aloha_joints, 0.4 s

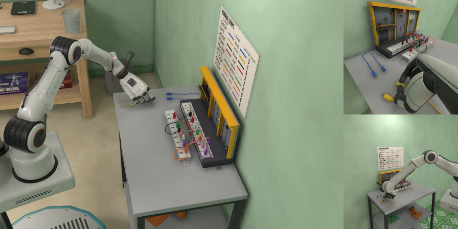R joints -43 54 77 145 -73 5, 702 334 817, 48 9 -87, 20 -98 1, 0, tips 25 51 154, 26 79 157, 9 64 89, -14 61 80, -31 60 73. Torso joints 510. Base. Camera 66 -1074 2033, 37 66 -65, 89 -45 4
[-0.744, 0.941, 1.351, 2.535, -1.267, 0.082, 0.00, 0.025, 0.051, 0.154, 0.026, 0.079, 0.157, 0.009, 0.064, 0.089, -0.014, 0.061, 0.080, -0.031, 0.060, 0.073, 0.510, 0.000, 0.000, 0.000]

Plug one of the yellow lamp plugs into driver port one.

[-0.718, 0.894, 1.406, 2.452, -1.258, -0.131, 0.00, 0.027, 0.066, 0.148, 0.029, 0.065, 0.149, 0.009, 0.063, 0.089, -0.014, 0.061, 0.080, -0.030, 0.059, 0.073, 0.510, 0.000, 0.000, 0.000]
